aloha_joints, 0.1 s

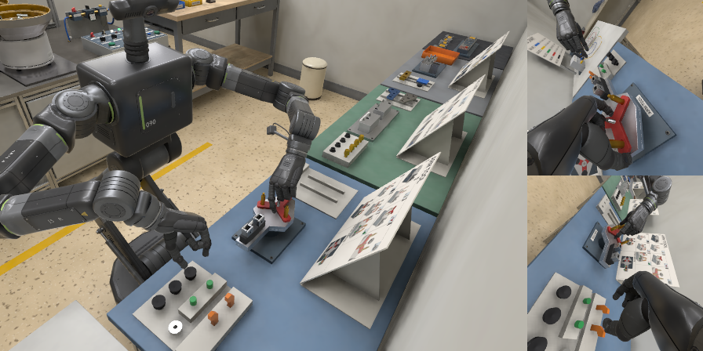R joints 65 68 -49 111 91 -63 -46, 490 -276 997, 41 -11 -91, 26 96 0, 22, tips 15 21 124, 15 73 125, 6 44 74, -10 41 66, -21 39 60. L joints 76 33 -67 92 90 -67 -41, 512 52 939, 19 0 -98, 0 100 0, 48, tips 15 -5 125, 15 -90 125, 6 -45 63, -11 -43 56, -22 -42 51. Torso joints 270. Base. Camera 847 -593 1613, -42 66 -63, 81 58 7
[1.324, 0.581, -1.170, 1.612, 1.568, -1.176, -0.712, 0.50, 0.015, -0.005, 0.125, 0.015, -0.090, 0.125, 0.006, -0.045, 0.063, -0.011, -0.043, 0.056, -0.022, -0.042, 0.051, 1.137, 1.188, -0.859, 1.929, 1.586, -1.106, -0.799, 0.23, 0.015, 0.021, 0.124, 0.015, 0.073, 0.125, 0.006, 0.044, 0.074, -0.010, 0.041, 0.066, -0.021, 0.039, 0.060, 0.270, 0.000, 0.000, 0.000]

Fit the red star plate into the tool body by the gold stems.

[1.326, 0.578, -1.170, 1.611, 1.567, -1.178, -0.709, 0.35, 0.015, -0.006, 0.125, 0.015, -0.090, 0.126, 0.007, -0.045, 0.063, -0.011, -0.043, 0.056, -0.021, -0.041, 0.052, 1.133, 1.200, -0.852, 1.880, 1.609, -1.117, -0.771, 0.24, 0.015, 0.020, 0.124, 0.015, 0.073, 0.125, 0.006, 0.044, 0.074, -0.010, 0.041, 0.066, -0.021, 0.039, 0.060, 0.270, 0.000, 0.000, 0.000]
